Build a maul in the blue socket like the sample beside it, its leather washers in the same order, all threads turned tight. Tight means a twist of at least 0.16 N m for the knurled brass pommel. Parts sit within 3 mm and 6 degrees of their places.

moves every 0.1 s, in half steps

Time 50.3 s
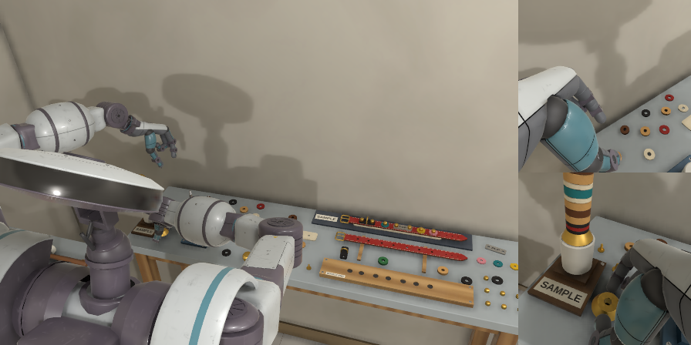C535 R387773565465593506525503597023t525528634i525587635m509556579e495702471 L398708594524596486448500414028t521476653i522408655m509446593e301640491

R502466499e510478508
R509436499e522466508
R520414494e534458509
R532398494500502500500e545448507
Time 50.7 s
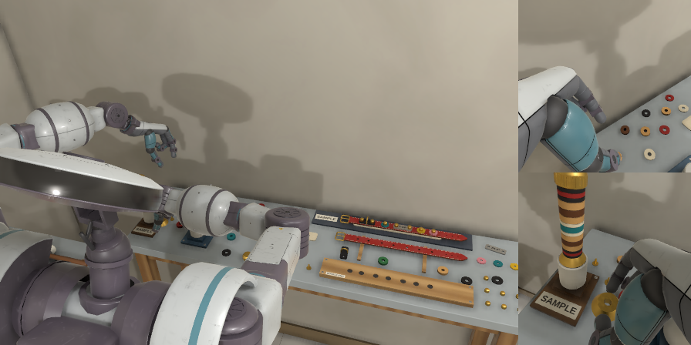C535 R390759564465593507525503597023t525528634i525587635m509556579e499695473 L398708594524596486448500414028t521476653i522408655m509446593e301640491

R537394491e548446505
R542392492e552444502
R541394490e549444499
R544394491e548444497
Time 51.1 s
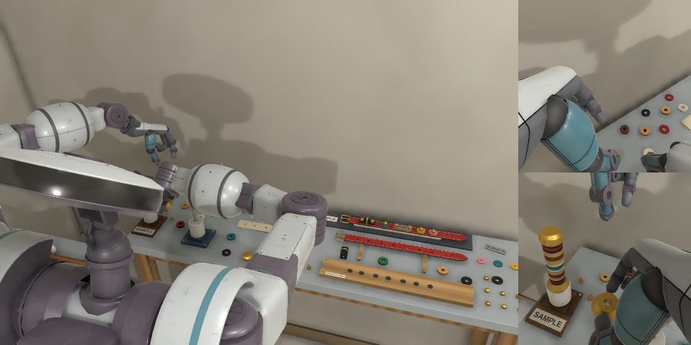C535 R399736562465593507526502596023t525528634i525587635m509556579e510684473 L398708594524596486448500414028t521476653i522408655m509446593e301640491

R547392491e547442496
R556408488497502499500e553452490
R571430485e562462479
R586462483e572478468
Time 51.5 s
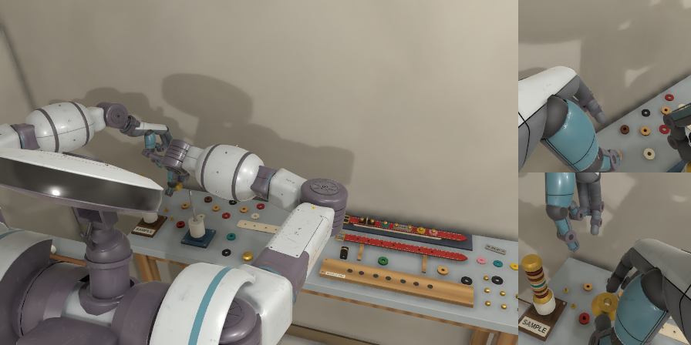C535 R412719560465593507527503596023t525528634i525587635m509556579e521674471 L398708594524596486448500414028t521476653i522408655m509446593e301640491

R593492483e577496460
R585516484e567508459
R565522487e552510466
R538514492500500500500e531504478
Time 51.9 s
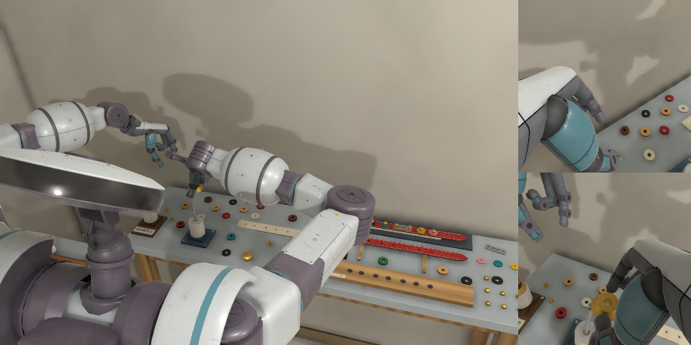C535 R428721557465593507527503596023t525528634i525587635m509556579e536674463 L399707594524596486448500414028t521476653i522408655m509446593e301640491

R517510496
hold
hold
hold
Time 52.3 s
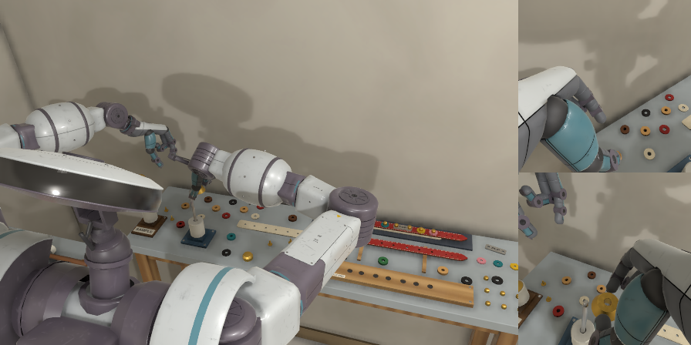C535 R429722557465593507527503596023t525528634i525587635m509556579e537675462 L398708594524596486448500414028t521476653i522408655m509446593e301640491

R500500500
R497500499
R483498504501500502500
R469498508502500503500
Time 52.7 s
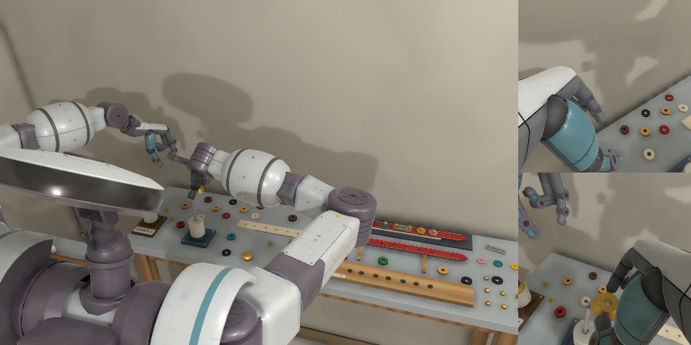C535 R427722557464593507527503596023t525528634i525587635m509556579e536675462 L398708593524596486448500414028t521476653i522408655m509446593e301640491

R464500511502500503500
R470504510502500503500
R482506505
R491508501503500501500
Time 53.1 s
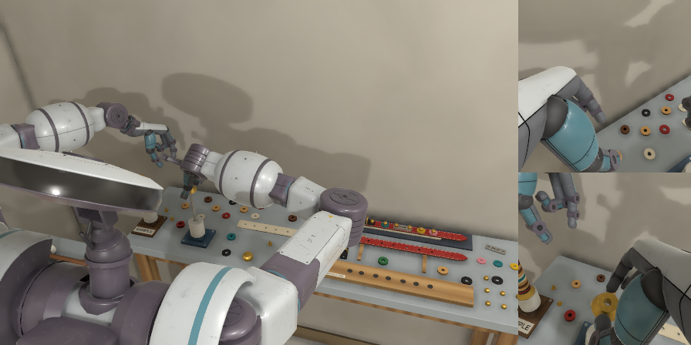C535 R421723559463592508527502596023t525528634i525587635m509556579e532677464 L398708594524596486448500414028t521476653i522408655m509446593e301640491

R497508499
R500512500e500500500
R500514500
R500516500
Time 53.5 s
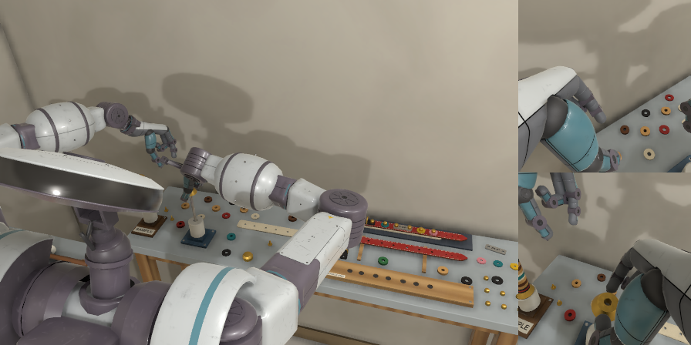C535 R421725559462592509527502596023t525528634i525587635m509556579e532678464 L398708594524596486448500414028t521476653i522408655m509446593e301640491

R500520500
R500524500
R500528500
R500530500
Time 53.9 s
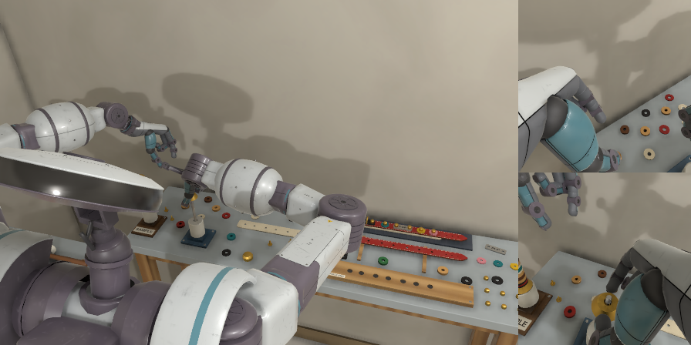C535 R421731559462592509527502596023t525528634i525587635m509556579e531681464 L398708594524596486448500414028t521476653i522408655m509446593e301640491

R500530500
R500532500e499512498
R500534500e499512498
R500530500e498514497
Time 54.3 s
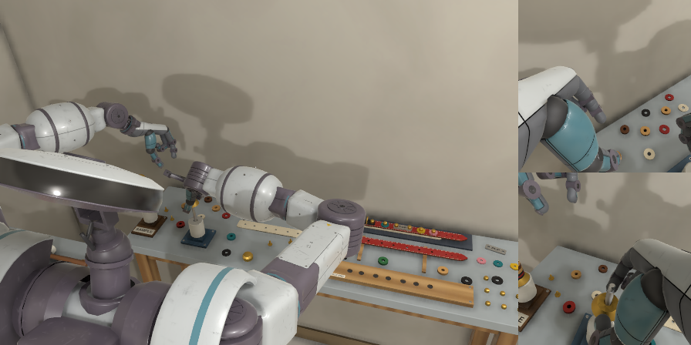C535 R421738559462592509527502596023t525528634i525587635m509556579e531684463 L398708594524596486448500414028t521476653i522408655m509446593e301640491

R500530500e497516495
R500530500e498516497
R500534500e498518497
R502534499e497518495
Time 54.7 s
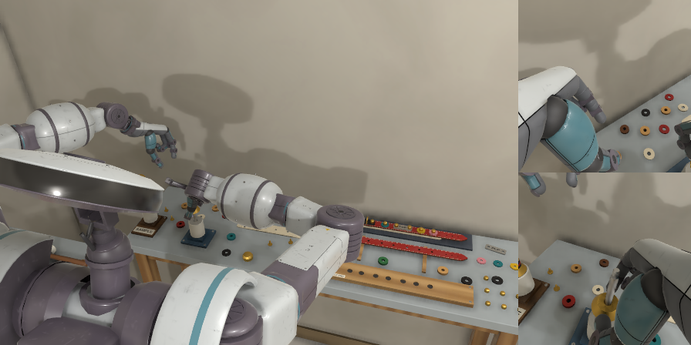C535 R421745559462592509527502596023t525528634i525587635m509556579e530688463 L398708593524596485448500414028t521476653i522408655m509446593e301640491

R501530502e497516495
R500530500e495516496
R499534498e496518498
R500528500e496514498
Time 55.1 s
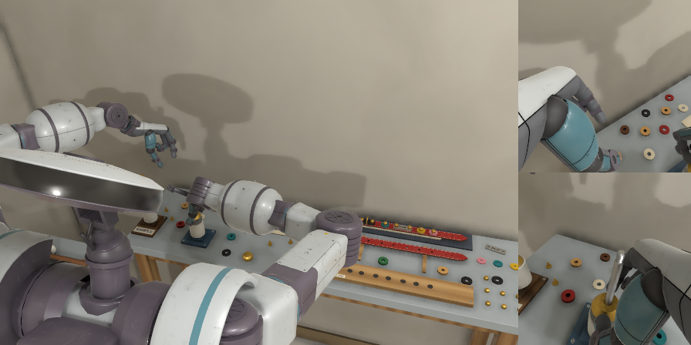C535 R421751559462592509527502596023t525528634i525587635m509556579e529691462 L398708594524596486448500414028t521476653i522408655m509446593e301640491

R502524499
R501518502
R500516500
R500512500
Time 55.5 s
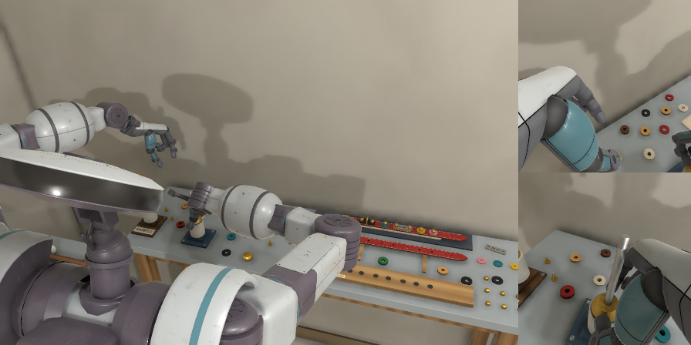C535 R421755559462592509527502596023t525528634i525587635m509556579e529694461 L398708593524596486448500414028t521476653i522408655m509446593e301640491

hold
hold
R502502499t501511497i502489496
R506500498t500504499i500496499
R522496493t500499500i500501500
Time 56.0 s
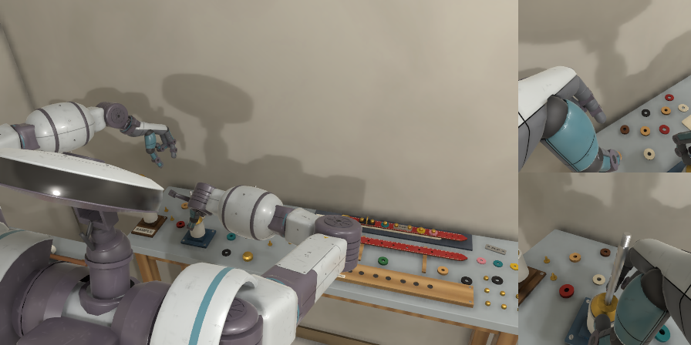C535 R421755559462592509527502596023t525528634i525587635m509556579e529694461 L398708594524596486448500414028t521476653i522408655m509446593e301640491

R542492485e539488480
R565500468501492502500t500498500i500503500m500500501e565488461
R580510454501482502500t499495500i499505500m500499506e582490442
R585526440499474503500t499496500i499505500m500500507e589494428
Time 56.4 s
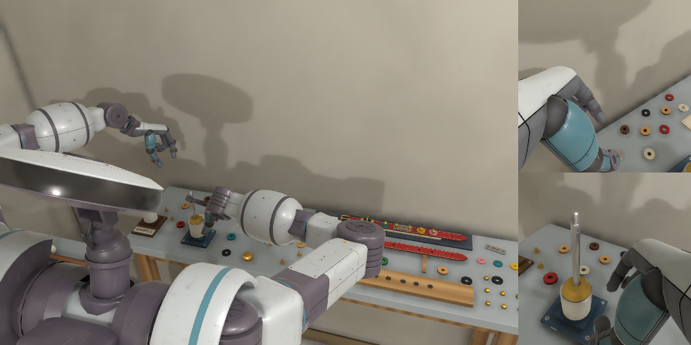C535 R436756551462592507519501598027t524525634i525590635m509555582e541692453 L398708594524596486448500414028t521476653i522408655m509446593e301640491

R581536434500468504500t499498499m500500507e587492425
R569548437502468506500t500500499m500500507e573492432
R553554449500472504500m500499506
R529550472499480503500m500499505
